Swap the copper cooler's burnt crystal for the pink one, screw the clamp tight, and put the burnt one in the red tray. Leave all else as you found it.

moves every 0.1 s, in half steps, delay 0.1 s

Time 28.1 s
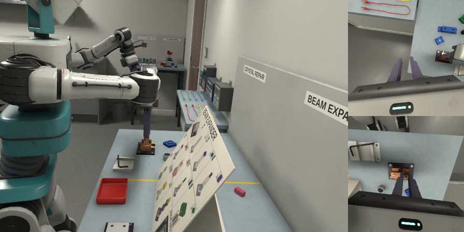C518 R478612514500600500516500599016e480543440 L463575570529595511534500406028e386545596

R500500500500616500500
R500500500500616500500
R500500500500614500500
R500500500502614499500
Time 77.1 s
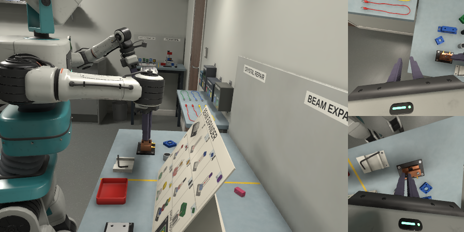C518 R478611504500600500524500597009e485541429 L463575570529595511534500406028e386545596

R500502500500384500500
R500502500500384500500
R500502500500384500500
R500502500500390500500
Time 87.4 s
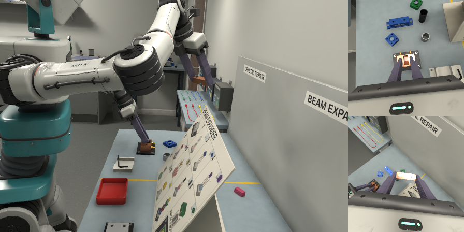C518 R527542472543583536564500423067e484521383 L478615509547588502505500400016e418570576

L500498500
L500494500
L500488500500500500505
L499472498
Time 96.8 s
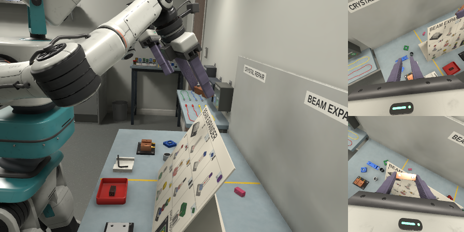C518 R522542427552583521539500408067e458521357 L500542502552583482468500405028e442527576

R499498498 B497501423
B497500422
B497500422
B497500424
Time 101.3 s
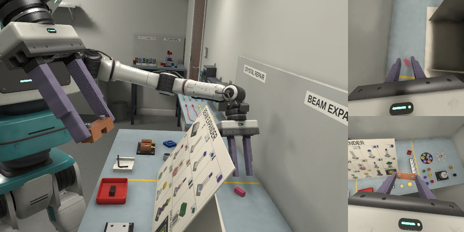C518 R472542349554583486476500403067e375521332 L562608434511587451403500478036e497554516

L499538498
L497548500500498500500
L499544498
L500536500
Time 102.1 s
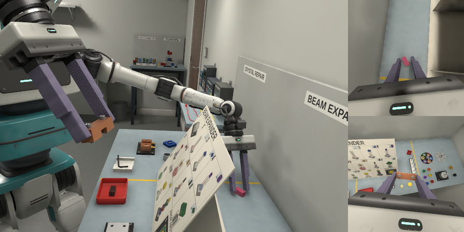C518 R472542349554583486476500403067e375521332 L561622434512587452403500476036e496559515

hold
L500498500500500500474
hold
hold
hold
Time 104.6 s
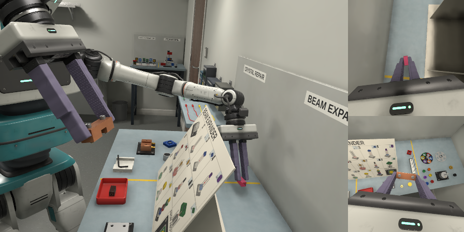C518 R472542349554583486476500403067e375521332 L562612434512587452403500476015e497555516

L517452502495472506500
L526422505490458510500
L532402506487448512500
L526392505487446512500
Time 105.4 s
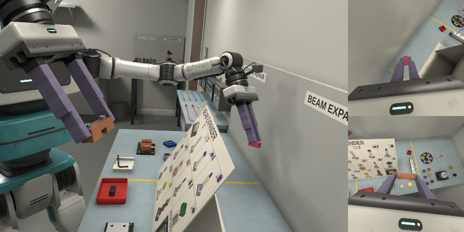C518 R472542349554583486476500403067e375521332 L566576435530583452431484430015e498545519

L443408488503490498500
L443408488505490496500
L440412487505492496500
L434424485505496496500e502462486
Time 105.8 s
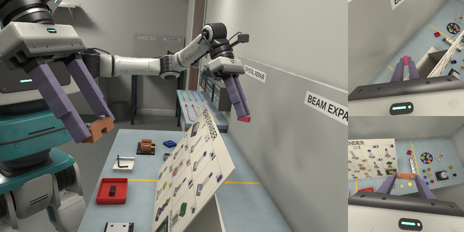C518 R472542349554583486476500403067e375521332 L554555432536583458436489424015e498537519

L424440485503502498500
L408462484503510498500
L395482484505518496500
L390492483505522496500
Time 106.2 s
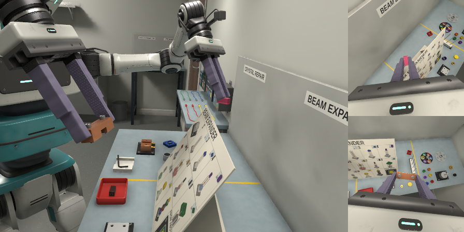C518 R472542349554583486476500403067e375521332 L535544428538583459433493426015e498531517

L388494481503522498500
L387494482503522498500
L391492482504520495500
L412494486503516498500
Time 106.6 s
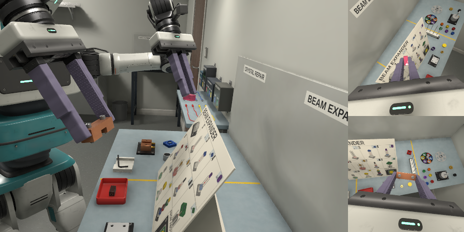C518 R472542349554583486476500403067e375521332 L510542425534583455422498437015e498529516

L440498490502512499500
L469500496500508500500
hold
L499498498
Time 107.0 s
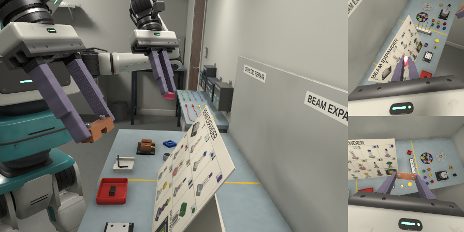C518 R472542349554583486476500403067e375521332 L499542423532583454418500443015e499528513

hold
L500500500
B491500500
B476500501
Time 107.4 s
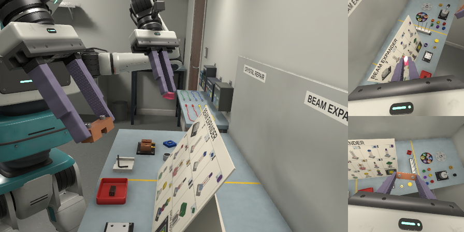C518 R472542349554583486476500403067e375521332 L499542423532583454418500443015e499528513

B461500501
B452500501
B448500501
B450500501
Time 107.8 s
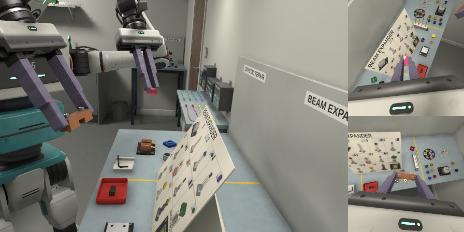C518 R458541361554583486476500403067e363521341 L485542434532583454418500443015e487528522

B457500501
B470500501
B487500501
L505502496501500502500 B499500504
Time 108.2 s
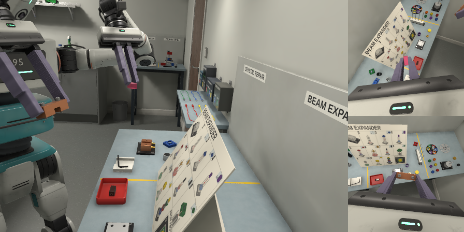C518 R444541371555583486476499403067e348521353 L471541445533582454418500443015e471528534

L506504495 B503500513
B502500524
R499496506 L498498504 B500500534
B499500543
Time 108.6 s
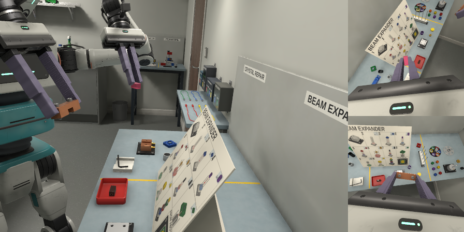C518 R451542375555583489481500402067e353521353 L474542450534583456421500438015e469528538

R501498502 L500500503 B499500552
R501498502 B499500560
B500500566
R500498503 B500500571
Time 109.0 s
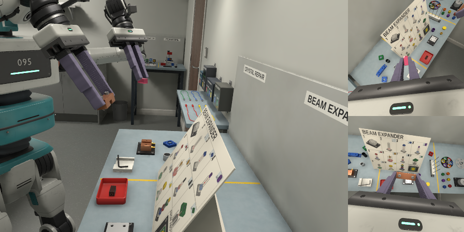C518 R467542395556583499498500400067e373521355 L477542472541583462433500426015e458528557

L501500502 B500500575
B500500577
B500500577
B500500576
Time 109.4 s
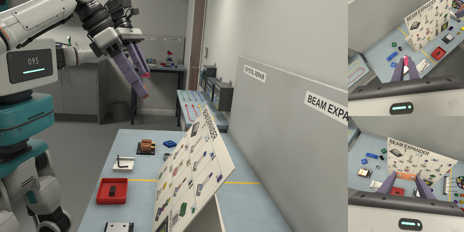C518 R484542425554583512521500402067e401521364 L475542503549583473452500412015e438528580

B500500574
B500500570
B500500565
B500500558
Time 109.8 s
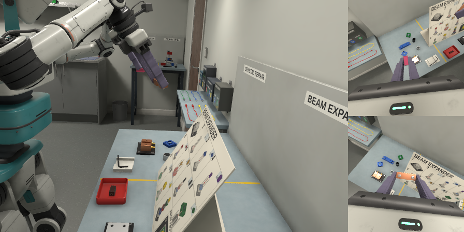C518 R493542456550583523543500410067e426521379 L467542530554583484473500404015e412528598

B500500550
R499498498 B500500542
L500500497 B500500533
R500498497 B500500522
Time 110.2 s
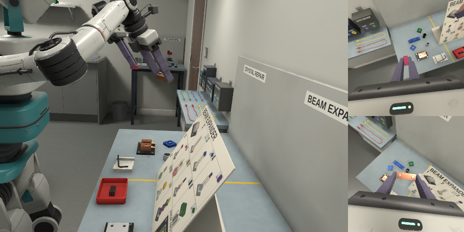C518 R495542478547583531556499417067e442521393 L458542547555583493487500401015e393528607

L500498497 B500500511
R499498496 L500498497
hold
hold
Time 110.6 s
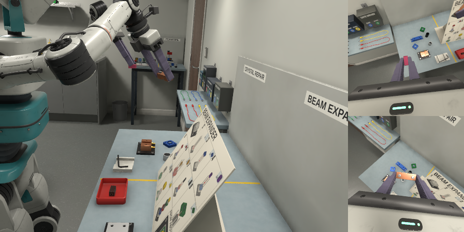C518 R495542482546583532558500419067e445521397 L456542550556583494490500400015e388528608

L500500500
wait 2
L506518485500498500500
L514542472
L522566456500496503500
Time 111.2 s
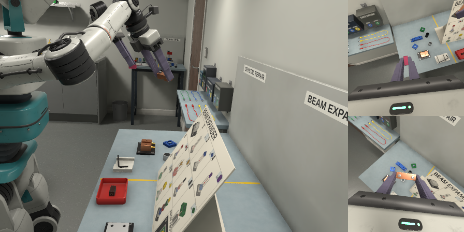C518 R495542482546583532558500419067e445521396 L457543549556583495491500400015e389528607

L530582443500494503500
L533590438500494503500
L532592439500494503500
L530592437500494503500
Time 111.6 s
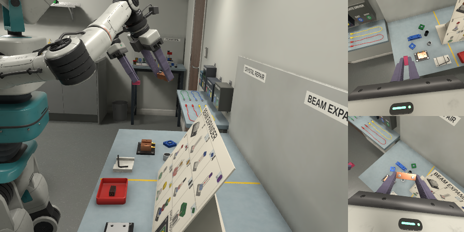C518 R495542482546583532558500419067e445521396 L463560537554584497495500400015e398534602

L530590437500494503500
L532590439500494503500
L532590439500494500500
L532590439500494500500
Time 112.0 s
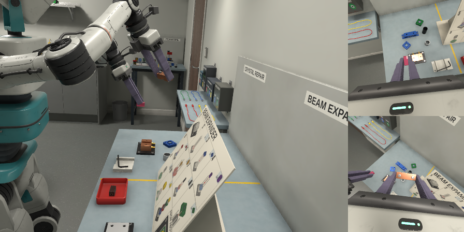C518 R495542482546583532558500419067e445521396 L470581523551586500500500400015e408543591

L530590440500494503500
L524584452500494503500
L516576468
L508556484
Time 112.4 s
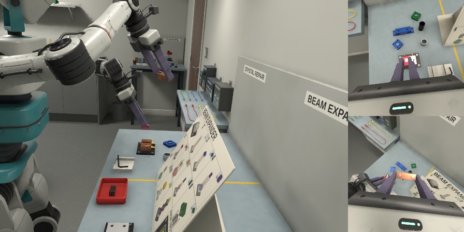C518 R495542482546583532558500419067e445521396 L477601511550587503505500400015e415552578

L502536496
L500516500
hold
hold
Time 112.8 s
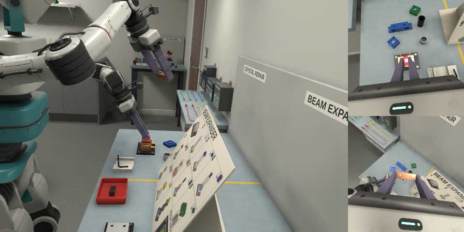C518 R495542482546583532558500419067e445521396 L478610509550587502505500400015e415557576

L498506501488500501500
L498514501477498500500e476514535
L498518501477500500500
L498516501482500499500
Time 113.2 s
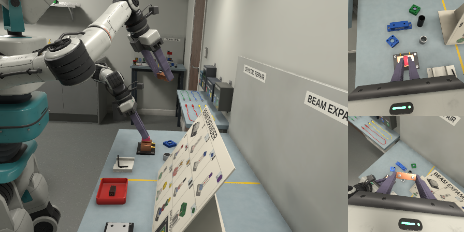C518 R495542482546583532558500419067e445521396 L478612509550587495505491401015e412559580

L500510500489500498500
L500504500
L501502502
L500500503
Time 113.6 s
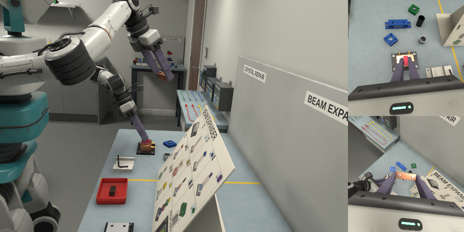C518 R495542482546583532558500419067e445521396 L478614509551585487505482402015e409561584

L499500506
L499500508
L499500506504500502500
L501502504510500507500
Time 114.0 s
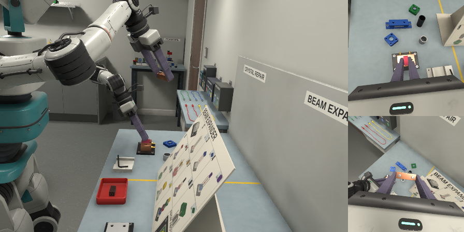C518 R495542482546583532558500419067e445521396 L478614510551585487505482402015e408561585

L501502502518500514500
L502502499523500518500
L502502499521500514500
L502502499512502509500
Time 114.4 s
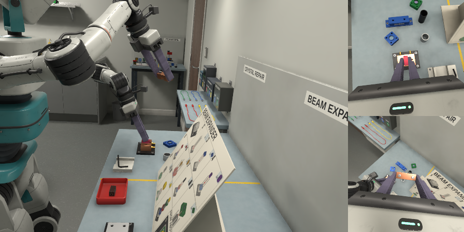C518 R495542482546583532558500419067e445521397 L478615509542591497506494400015e414558577

L502502499
L502500499
L506500501
L507500500
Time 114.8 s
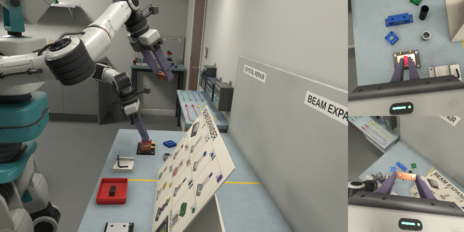C518 R495542482546583532558500419067e445521397 L478615509539592502505500400015e416557574

L504500499500500497500
L503502500501500492500
L500502500501500484500
L499504498502500479500
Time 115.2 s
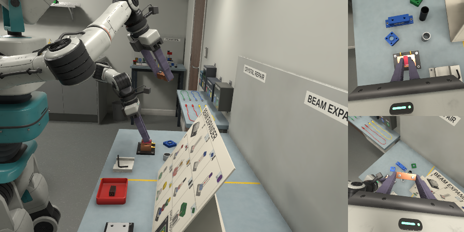C518 R495541482546583532558500419067e445521396 L479615509541591502505500400015e416557574

L499504498
L499502498499500496500
L499502498
hold
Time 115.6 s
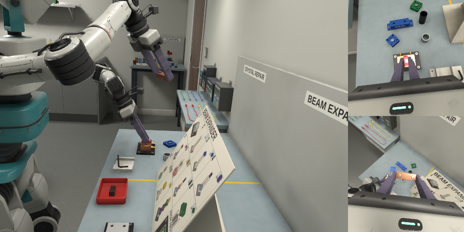C518 R495542482546583532558500419067e445521396 L479615509550587503506500400015e415558576

hold
L499502498500500500511
hold
hold
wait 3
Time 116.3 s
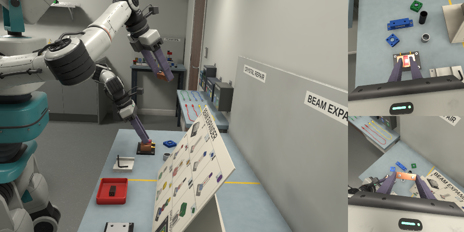C518 R495542482546583532558500419067e445521396 L478616509550587503506500400026e415559576

L500496500
L500488500
L500472500
L500452503
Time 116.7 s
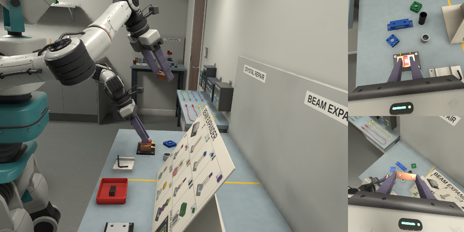C518 R495542482546583532558500419067e445521396 L478614509550587503506500400026e415558576

R496508505500502500500 L494444519500500503500
R491528512500508503500 L489448546499500506500
R485552526499514508500 L482458573500500507500
R479576538497520512500 L479468596500500507500
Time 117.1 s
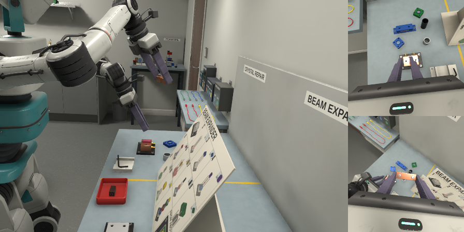C518 R494546483545584530555501416067e446522397 L477602516548588503506500400026e414553580

R475590544497524512500 L475476606499500508500
R472594543497526512500 L473480608500498510500
R472594543497526512500 L474480605500498510500e438474567
R472594543496526511500 L475478604500500510500e436474561
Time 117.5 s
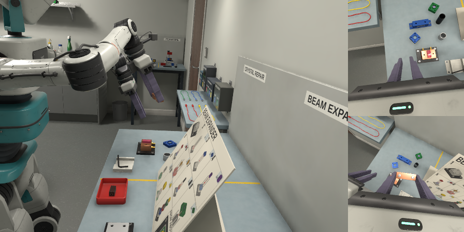C518 R488566493542589519538503407067e449527407 L471597539542591502506500400026e402549596

R471594544497526510500 L475478606500500510500
R472592546497526510500 L475478606502498509500
R474592542496526508500 L478480591500498507500
R474590539496526508500 L484486569499500506500
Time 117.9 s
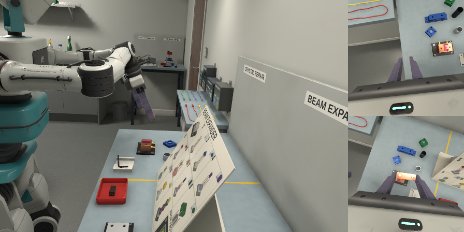C518 R482587503537592508518502402067e452535421 L465592562536593502506500400026e387544608

R480582533498520507500 L490492543501500504500
R489570518500510503500 L495496516
R495554506500504500500
R498536501500502500500
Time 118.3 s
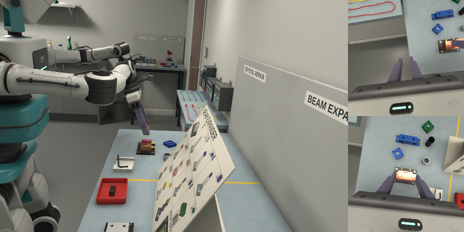C518 R478605509535594502505500400067e451543432 L463590570534594502506500400026e381543612

R498520501
hold
hold
R500498500
hold
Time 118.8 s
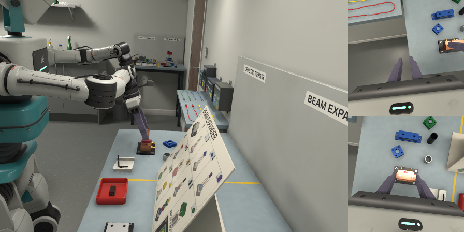C518 R478609509534594502505500400067e451546433 L463590570534594502506500400026e381543612

R496504498506500501500
R488512494514500499500
R488516494520500500500
R495514496518500501500
